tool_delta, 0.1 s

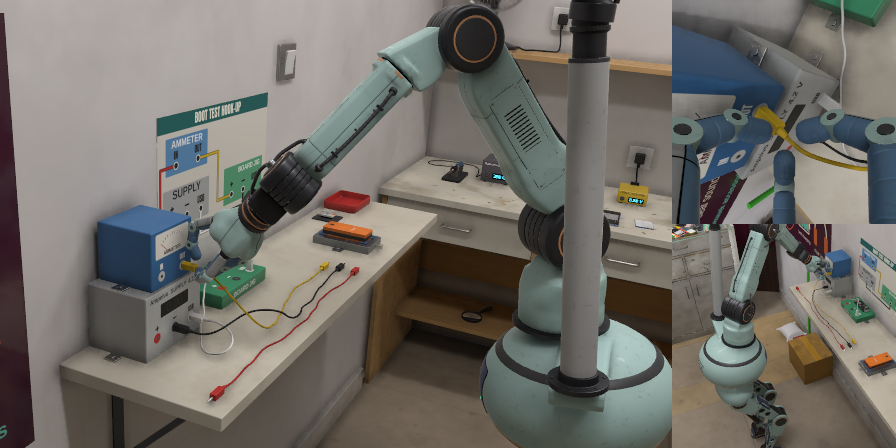R -198 497 1167, -60 73 31, 65 68 -34, 22, tips 0 -19 133, 16 10 133, -16 10 133. Base. Camera 644, 2 33 95, 100 -7 0

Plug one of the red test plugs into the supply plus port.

R500500481500500500499t500500500i500500499m500500500 B500500500
